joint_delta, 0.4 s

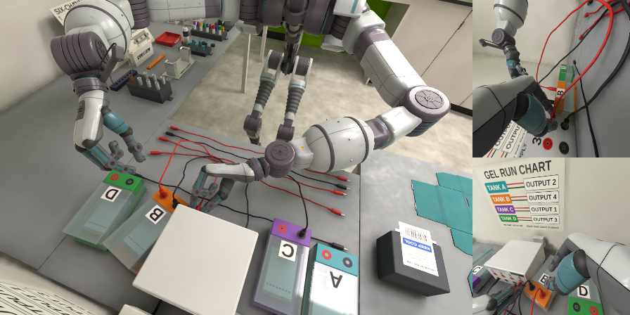R joints 129 48 -86 78 98 -49 40, 954 -212 210, 0 57 -82, 100 -1 0, 5, tips 21 40 153, 24 76 155, 9 54 92. L joints 115 34 -93 90 -1 -8 35, 943 -60 71, 81 -25 -52, 0 90 -43, 2, tips 19 -42 153, 25 -73 156, 9 -56 78. Torso joints 293. Base. Camera 1173 101 632, -60 -17 -78, -33 94 4

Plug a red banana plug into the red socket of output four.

R500500500500500500500499t500500500i500499500m500500500 L498500502499499502500503t501503499i499497499m500501509 B500500500
